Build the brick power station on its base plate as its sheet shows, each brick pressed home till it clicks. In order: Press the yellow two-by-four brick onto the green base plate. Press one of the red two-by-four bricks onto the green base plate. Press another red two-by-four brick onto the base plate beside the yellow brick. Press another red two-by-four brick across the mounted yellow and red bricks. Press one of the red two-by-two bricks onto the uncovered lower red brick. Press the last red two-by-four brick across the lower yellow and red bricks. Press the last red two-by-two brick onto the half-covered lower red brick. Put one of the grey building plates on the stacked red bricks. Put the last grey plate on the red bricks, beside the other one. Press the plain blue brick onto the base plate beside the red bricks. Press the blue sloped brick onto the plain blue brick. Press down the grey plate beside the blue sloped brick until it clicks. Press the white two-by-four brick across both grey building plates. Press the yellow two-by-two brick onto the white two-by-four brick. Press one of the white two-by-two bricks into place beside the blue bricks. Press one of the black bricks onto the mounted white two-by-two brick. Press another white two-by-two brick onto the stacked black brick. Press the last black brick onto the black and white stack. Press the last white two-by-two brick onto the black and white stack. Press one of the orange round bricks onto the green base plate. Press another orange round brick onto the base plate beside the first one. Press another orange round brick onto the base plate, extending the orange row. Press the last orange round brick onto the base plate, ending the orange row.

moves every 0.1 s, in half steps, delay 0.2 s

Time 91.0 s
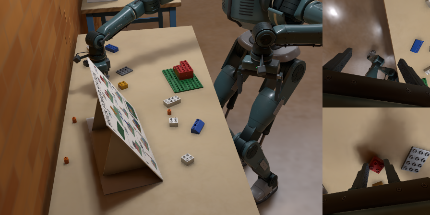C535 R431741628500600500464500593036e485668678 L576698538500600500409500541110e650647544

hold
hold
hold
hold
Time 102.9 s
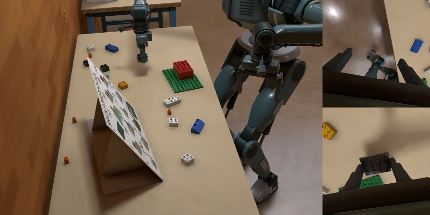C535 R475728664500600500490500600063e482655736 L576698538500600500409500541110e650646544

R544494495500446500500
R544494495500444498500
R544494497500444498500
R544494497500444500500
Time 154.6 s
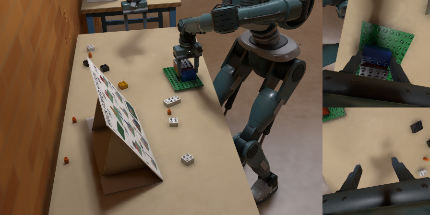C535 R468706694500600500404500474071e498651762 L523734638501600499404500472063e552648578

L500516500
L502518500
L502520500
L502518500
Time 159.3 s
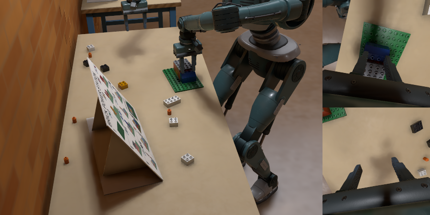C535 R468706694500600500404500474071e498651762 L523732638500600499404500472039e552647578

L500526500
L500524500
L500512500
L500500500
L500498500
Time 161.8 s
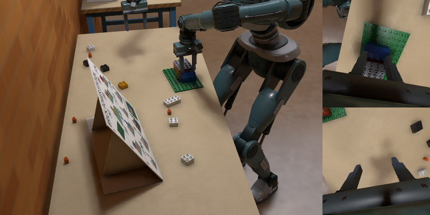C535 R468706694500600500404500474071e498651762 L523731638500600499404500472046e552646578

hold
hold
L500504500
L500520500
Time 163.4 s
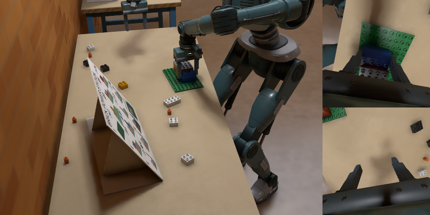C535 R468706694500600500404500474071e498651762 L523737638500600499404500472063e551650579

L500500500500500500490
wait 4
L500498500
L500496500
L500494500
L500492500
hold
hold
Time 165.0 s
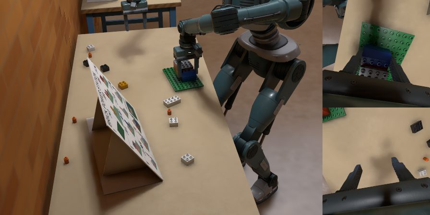C535 R468706694500600500404500474071e498651762 L523736638501600499404500472063e552649578

L500504500
L500508500
L500512500
L500516502
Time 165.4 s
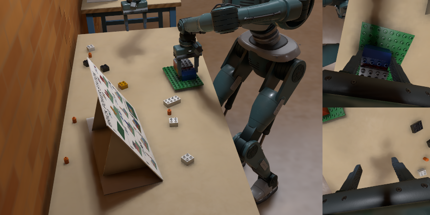C535 R468706694500600500404500474071e498651762 L523734639501600499404500472063e552648578

L500516500
L500514500
hold
hold
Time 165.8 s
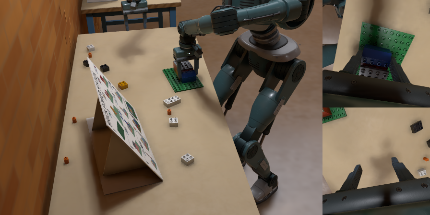C535 R468706694500600500404500474071e498651762 L523737639500600499404500472063e551650579

L500504500
L500494500
L500492500
hold
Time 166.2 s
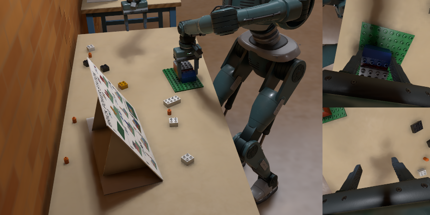C535 R468706694500600500404500474071e498651762 L523737639501600499404500472063e551650579

hold
hold
L500504500
L500512500
L500518500
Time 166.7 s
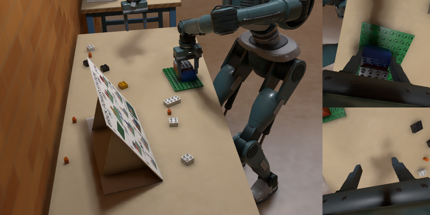C535 R468706694500600500404500474071e498651762 L523736639501600499404500472063e551649579

L500520500
L500522500
L500520500
L500508500
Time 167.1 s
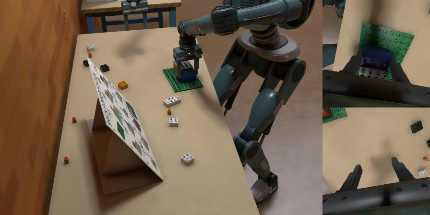C535 R468706694500600500404500474071e498651762 L522737639501600499404500472063e551650579

L500494500
L500492500
hold
hold
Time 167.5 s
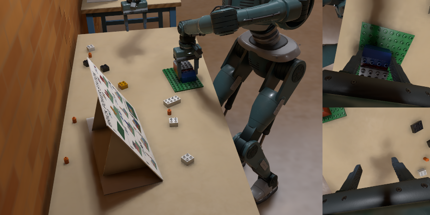C535 R468706694500600500404500474071e498651762 L522737639501600499404500472063e551650579

L500498500
L500500500500500500510
L500500500500500500509
hold
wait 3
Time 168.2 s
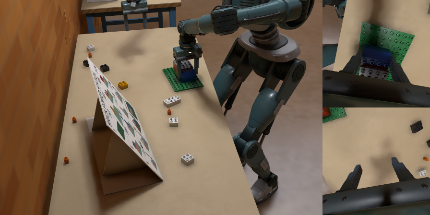C535 R468706694500600500404500474071e498651762 L523736639501600499404500472063e551649579

L500498500
L500488500
L500476500
L500470500
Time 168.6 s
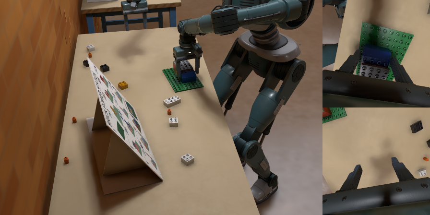C535 R468706694500600500404500474071e498651762 L522736639501600499404500472072e551649579

L500474502e502478500
L500484502
hold
hold
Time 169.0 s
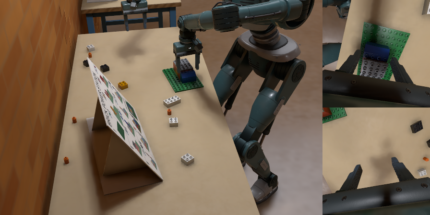C535 R468706694500600500404500474071e498651762 L523730639501600499404500472072e552645578

L500500500500500500467
hold
hold
hold
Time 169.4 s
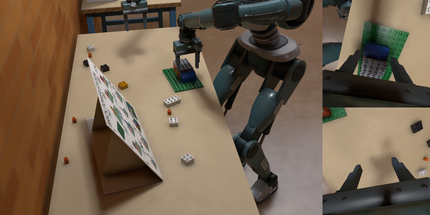C535 R468706694500600500404500474071e498651762 L522730639501600499404500472069e552645578

hold
hold
hold
L500506500
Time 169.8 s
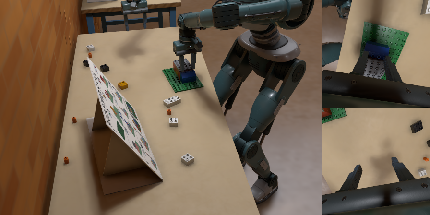C535 R468706694500600500404500474071e498651762 L523729639501600499404500472039e552645578

L500510500
L500516500
L500520500
L500520500
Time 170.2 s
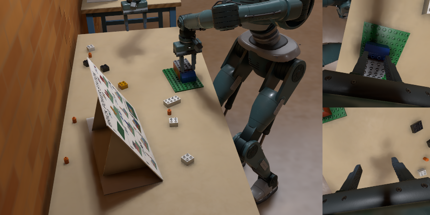C535 R468706694500600500404500474071e498651762 L522731639501600499404500472039e552645578

L500518500
hold
hold
L500506500
L500494500
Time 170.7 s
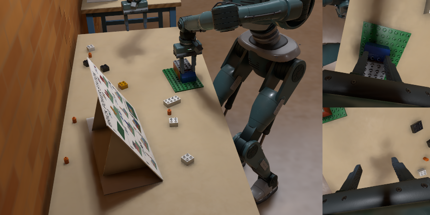C535 R468706694500600500404500474071e498651762 L522732639500600499404500472038e552647579

L500492500
hold
hold
hold
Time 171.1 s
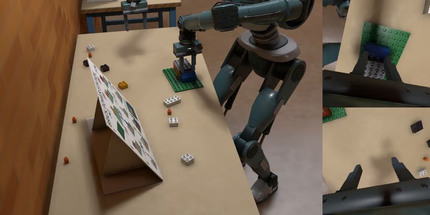C535 R468706694500600500404500474071e498651762 L522732639500600499404500472039e552646579

L500492498500500500540
L500488502
L494488517
L487492532502500500500
L486498538
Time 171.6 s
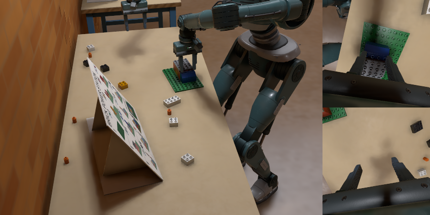C535 R468706694500600500404500474071e498651762 L523730639500600499404500472046e552645578

L488504536
L491510523
L496514507
L500514500
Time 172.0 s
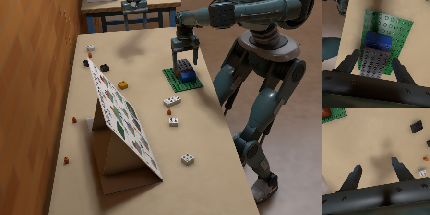C535 R468706694500600500404500474071e498651762 L520729646500600500404500472079e549646584

L500510500
L500506500
hold
hold
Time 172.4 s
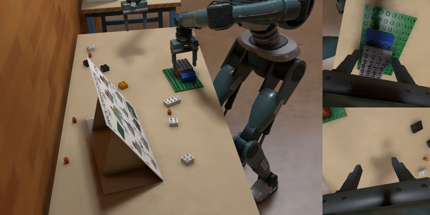C535 R468706694500600500404500474071e498651762 L519732647500600500404500472079e548648586

L500500500502500500476
hold
hold
hold
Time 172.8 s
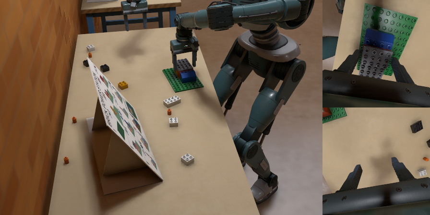C535 R468706694500600500404500474071e498651762 L519732647500600501404500472071e548648585

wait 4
L502496500
L504496501
hold
L502502500
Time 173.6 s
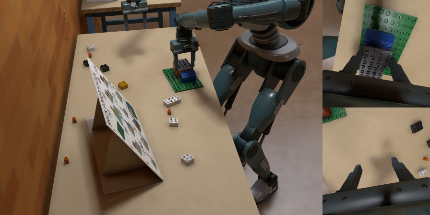C535 R468706694500600500404500474071e498651762 L520732648500600501404500472063e548648585

L500506500
L500508502
L500514502
L500520500
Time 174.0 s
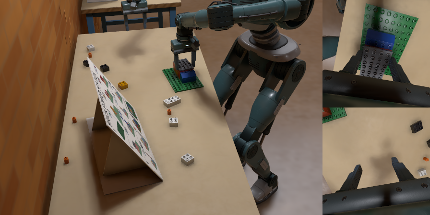C535 R468706694500600500404500474071e498651762 L520732648500600501404500472063e548648585

L500528500
L500534500
hold
L500526500
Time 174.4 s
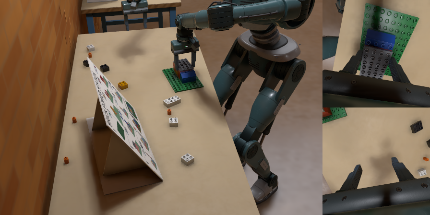C535 R468706694500600500404500474071e498650762 L520733648500600501404500472063e548649585

L500516500
L500506500
L500502500
hold
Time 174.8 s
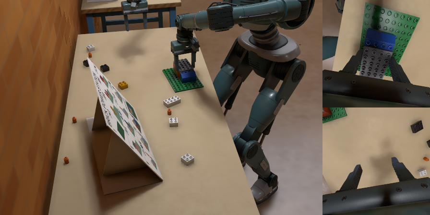C535 R468706694500600500404500474071e498651762 L520734648500600501404500472063e548649585

hold
hold
L500502500500500500510
L500502500500500500508
hold
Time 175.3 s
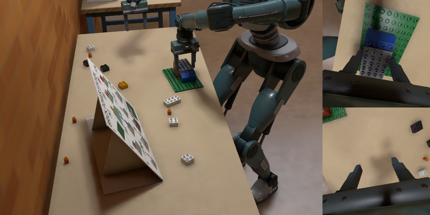C535 R468706694500600500404500474071e498651762 L520734648500600501404500472063e548649585

hold
L500496500
L500480500
L500462498
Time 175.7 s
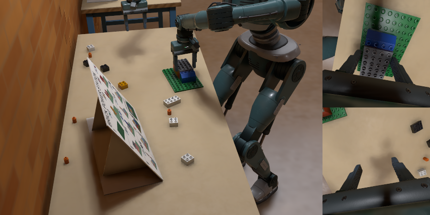C535 R468706694500600500404500474071e498651762 L520734648500600501404500472071e548649585

L496456489500498500500
L493460476500494500511
L483472452500492500500
L478484428500490498500
